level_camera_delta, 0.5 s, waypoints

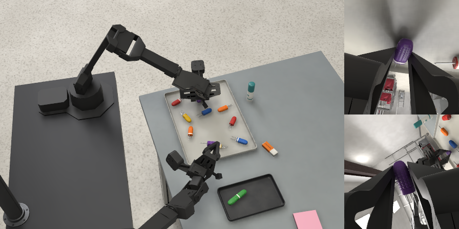R 84 1227 827, 41 8 91, -28 96 5, 17. L 44 1408 1182, -6 87 50, -99 0 -10, 17. Camera 1433, -3 79 61, 100 4 0

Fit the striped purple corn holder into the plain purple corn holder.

R500500500500500500495 L483418418459529480495
